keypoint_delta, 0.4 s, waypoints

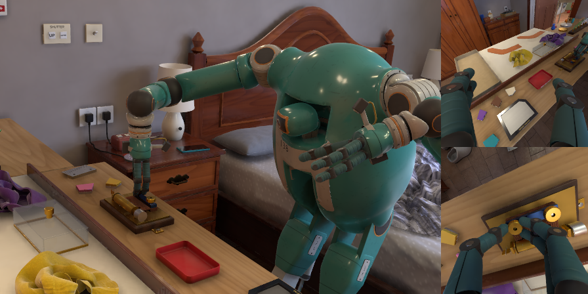R -185 567 1344, 0 100 -1, 33 -1 -94, 16, tips 0 -18 145, 12 15 147, -12 16 147. L 195 323 932, -91 41 -8, -1 17 99, 126, tips 0 75 145, 12 -74 147, -12 -74 147. Base. Camera 630, 2 31 95, 100 -7 0

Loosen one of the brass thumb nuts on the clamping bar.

R499500499493500472507500529t500520490i500484493m500484493 L500500500
